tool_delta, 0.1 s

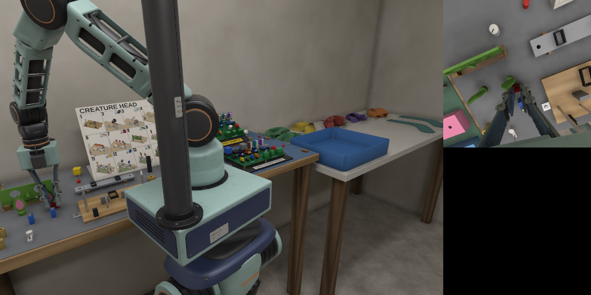R -541 414 739, 0 100 1, 89 0 45, 14. Base. Camera 448, -1 33 94, 100 3 0

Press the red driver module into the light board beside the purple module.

R499500500500500500486 B500500500
